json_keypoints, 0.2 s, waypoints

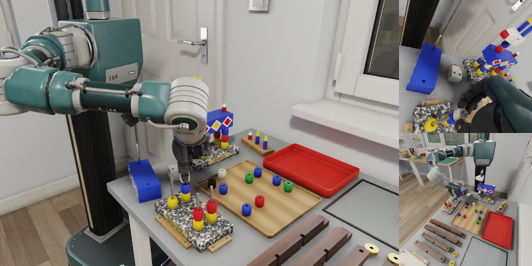R 512 -178 99, 0 0 -100, -58 81 0, 15, tips 14 31 124, 24 62 125, 6 61 125, -10 43 56, -22 42 51. Camera 876 -627 457, -53 74 -41, 82 58 -1
{"arm": {"points": [511.7, -178.0, 218.7, 522.1, -192.0, 98.7, 501.6, -163.1, 98.8], "thumb": [14.3, 31.0, 124.0], "index": [24.2, 62.2, 125.0], "middle": [6.1, 60.7, 124.9], "ring": [-10.3, 42.5, 56.4], "little": [-21.9, 42.2, 51.2]}}

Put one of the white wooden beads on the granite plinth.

{"arm": {"points": [512.2, -177.9, 214.0, 523.9, -193.2, 94.0, 501.9, -161.7, 94.0], "thumb": [14.3, 29.0, 124.0], "index": [23.9, 63.7, 124.9], "middle": [6.1, 62.7, 124.9], "ring": [-9.7, 41.7, 56.8], "little": [-21.5, 42.2, 51.2]}}
